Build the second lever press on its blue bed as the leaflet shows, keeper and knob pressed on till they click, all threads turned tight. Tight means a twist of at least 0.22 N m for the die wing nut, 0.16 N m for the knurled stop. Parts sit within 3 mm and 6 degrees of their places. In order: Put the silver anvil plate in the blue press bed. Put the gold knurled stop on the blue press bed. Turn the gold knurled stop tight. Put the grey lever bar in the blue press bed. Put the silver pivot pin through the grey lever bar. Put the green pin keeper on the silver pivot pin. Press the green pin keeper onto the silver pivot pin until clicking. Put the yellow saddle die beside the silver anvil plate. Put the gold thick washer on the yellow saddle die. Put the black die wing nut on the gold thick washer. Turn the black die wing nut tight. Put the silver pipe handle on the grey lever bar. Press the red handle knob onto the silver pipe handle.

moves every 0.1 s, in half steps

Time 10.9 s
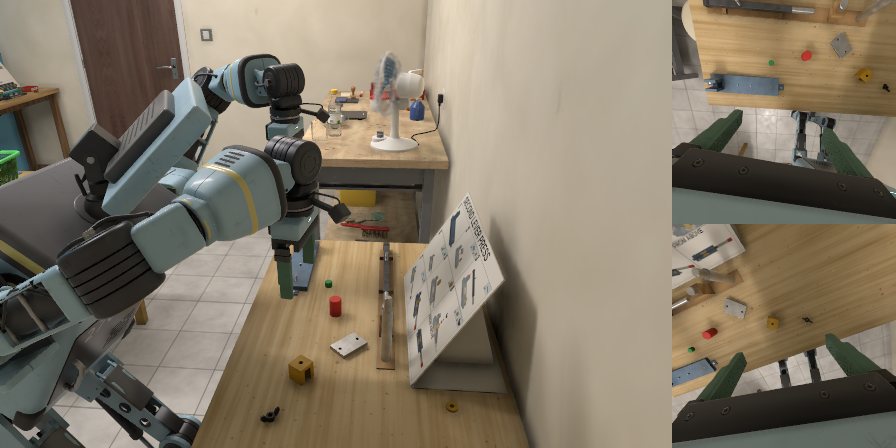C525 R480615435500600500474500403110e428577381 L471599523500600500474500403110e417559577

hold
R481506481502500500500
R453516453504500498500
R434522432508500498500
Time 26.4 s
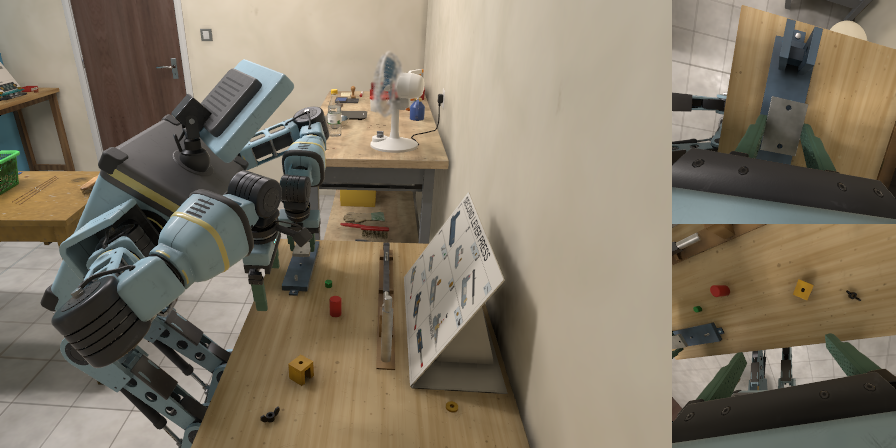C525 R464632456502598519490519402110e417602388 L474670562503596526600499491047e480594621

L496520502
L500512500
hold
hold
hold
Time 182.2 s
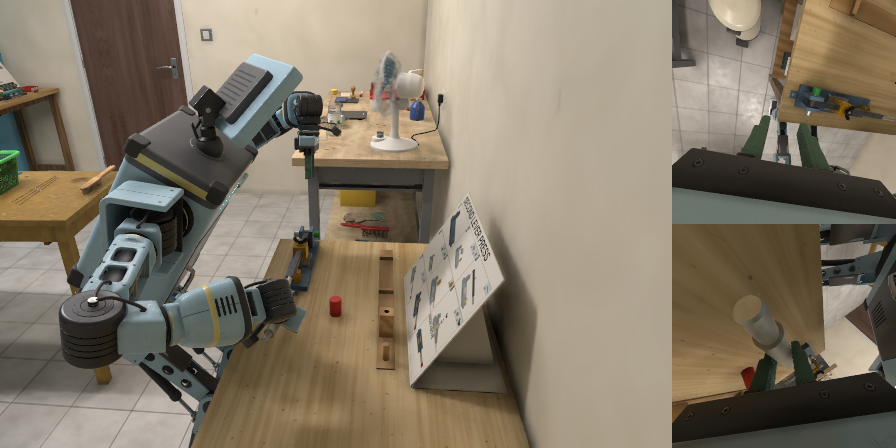C525 R464670484493569572409466523022e401620408 L479633614498598480491480402039e448606690

R473504525505466474500
R487500524504482488500
R499498524
R500498516
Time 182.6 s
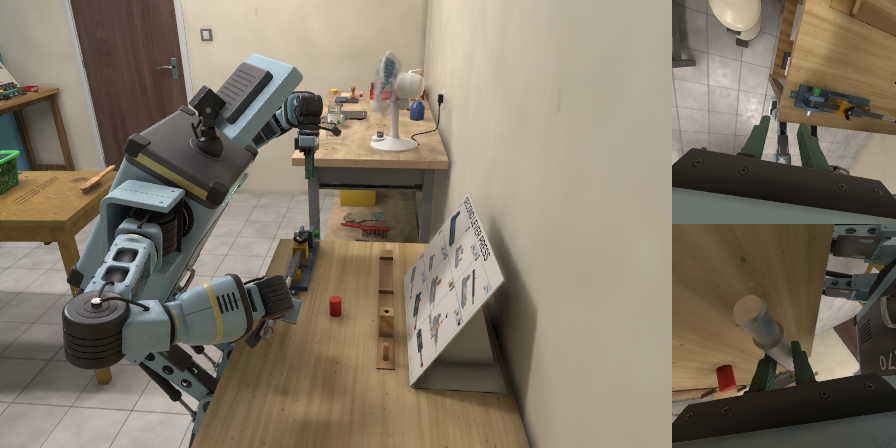C525 R462671489490568573404474512022e402621408 L479633614498598480491480402039e448606690

hold
hold
hold
R506500508
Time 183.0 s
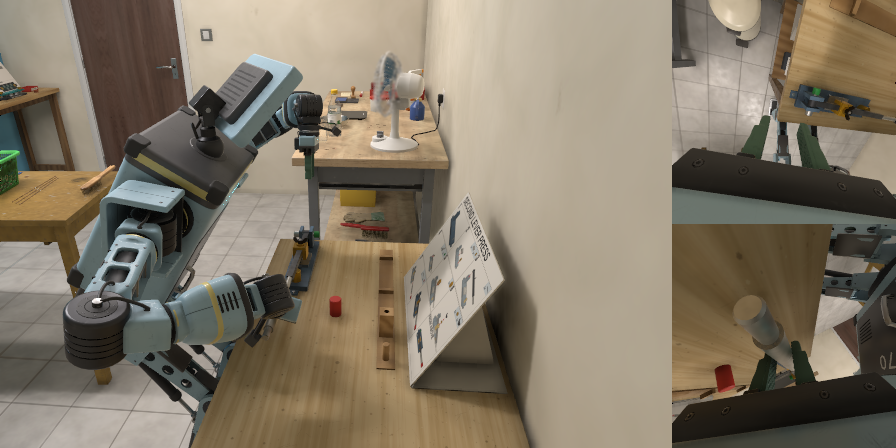C525 R462670490490568573404474512022e402621409 L479633614498598480491480402039e448606690

R508500514
R508498514
R504498510
R500500508
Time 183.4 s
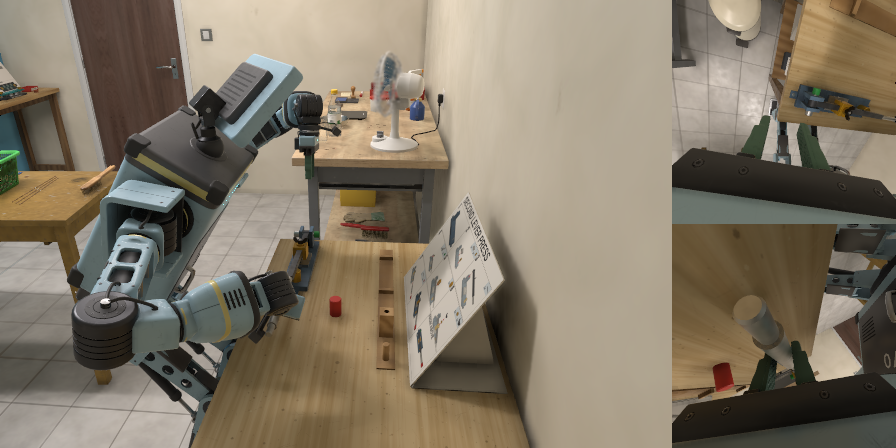C525 R463670492490568573404474512022e405621409 L479633614498598480491480402039e448606690

R500500508
R500500508
R502498508
hold
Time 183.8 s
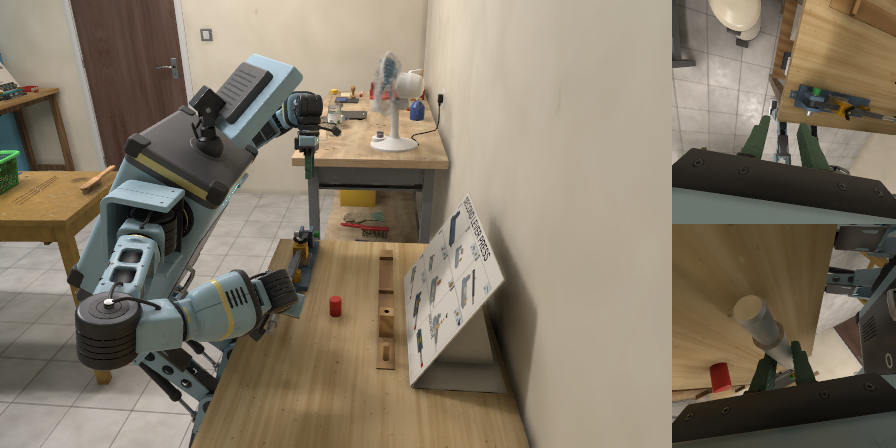C525 R463671494490568573404473512022e406622409 L479633614498598480491480402039e448606690

R500500502
hold
hold
R504498516e516496502
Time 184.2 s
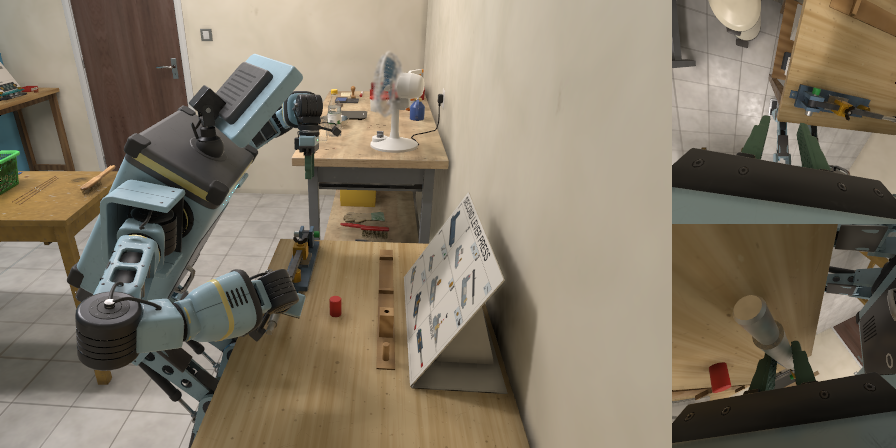C525 R463671494490568573404473512022e407622409 L479633614498598480491480402039e448606690

R509498534e534494505
R513500542500498498500
R513500540
R511500540500498500500
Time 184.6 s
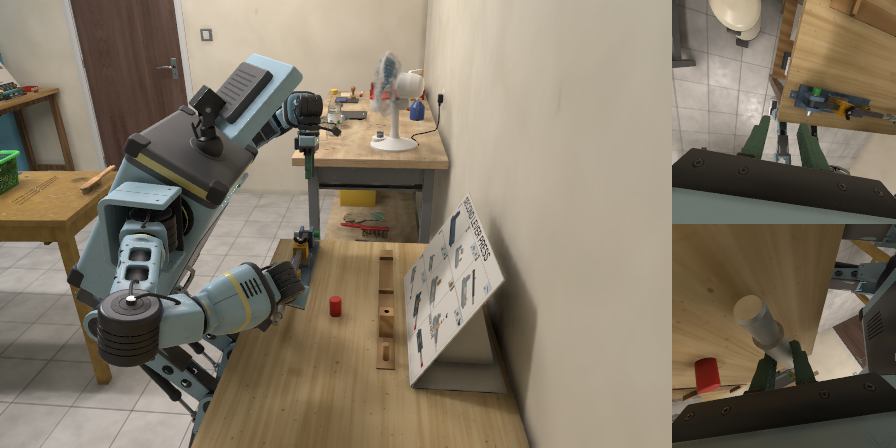C525 R466671503490568573404474511022e414621410 L479633614498598481491480402039e448606690

R511500538
R509500532
R507498526
R505498520
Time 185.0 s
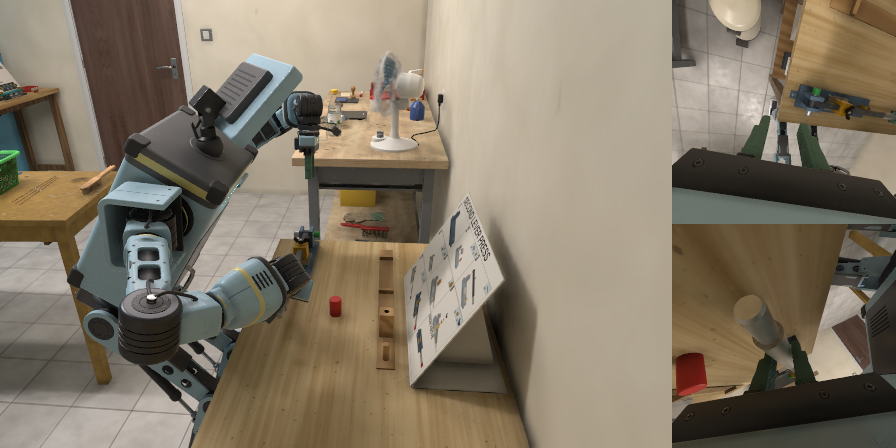C525 R467671510489568573404474510022e422622412 L479633614498598481491480402039e448606690

R504500514
hold
hold
hold
R500500504500500500518
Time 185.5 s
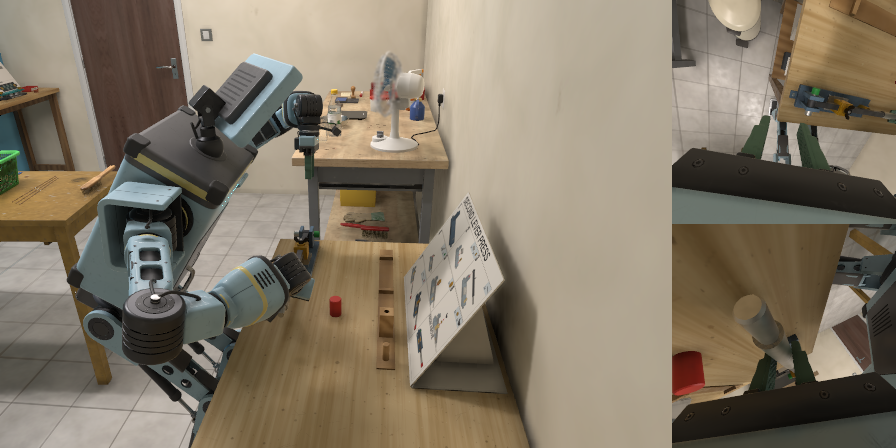C525 R467671510489568572404474510022e423622413 L479633614498598481491480402039e448606690

hold
hold
hold
R502488486
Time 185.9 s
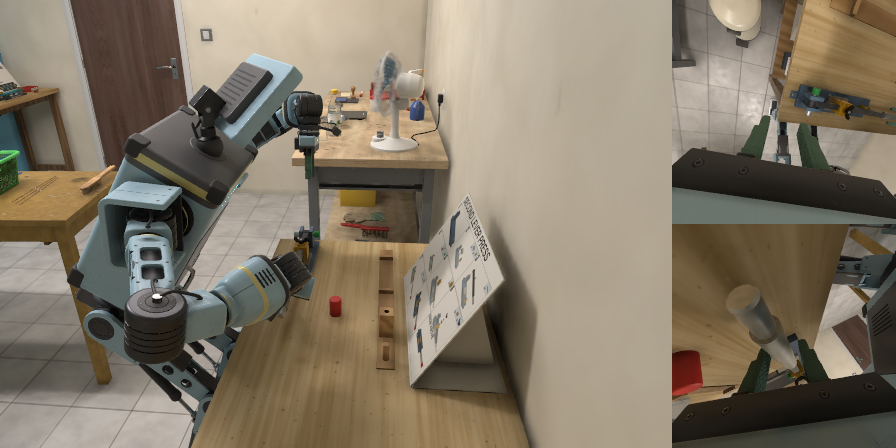C525 R467670511489568573404474510040e424622413 L479633614498598480491480402039e448606690

R505468464
R509454450498500498500
R509450450496496492500
R511452460489486480507
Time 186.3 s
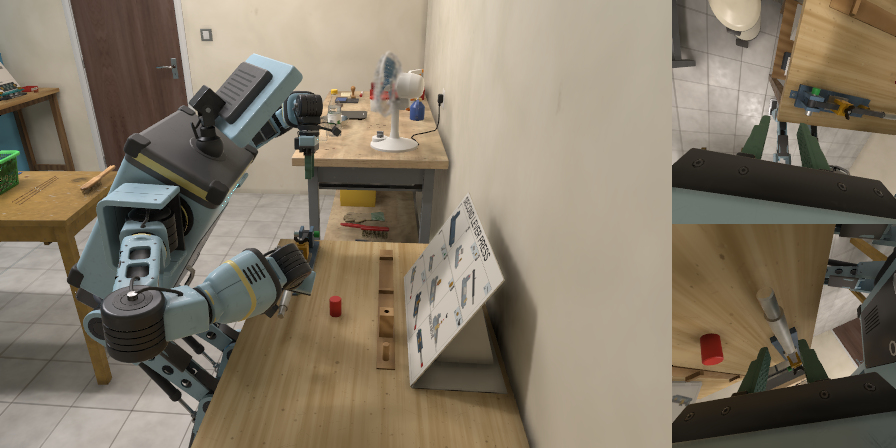C525 R469661501490570571403478508040e417620411 L479633614498598480491480402039e448606690

R517456474477474461500
R526464489469464449500
R534472503465460449500e548470513
R542480511461456451500
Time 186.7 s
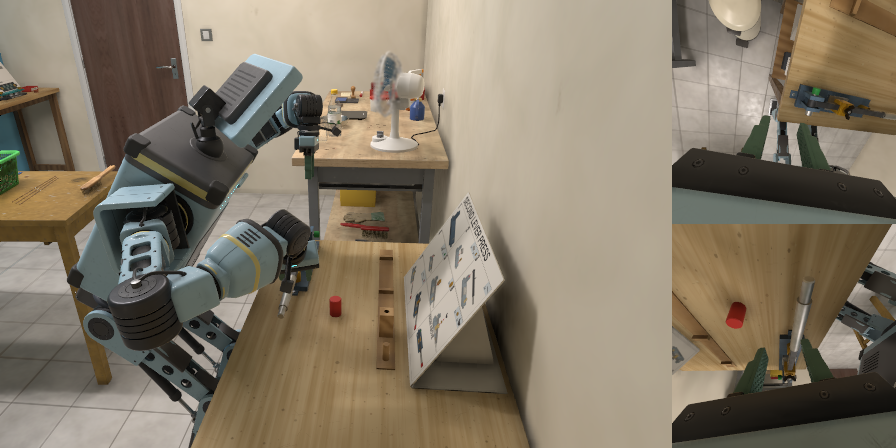C525 R475653499503586551403514482047e421615412 L479633614498598481491480402039e448606690

R546488515459454455500
R545498519459454459500
R545506519455452463500
R543514519453450467500
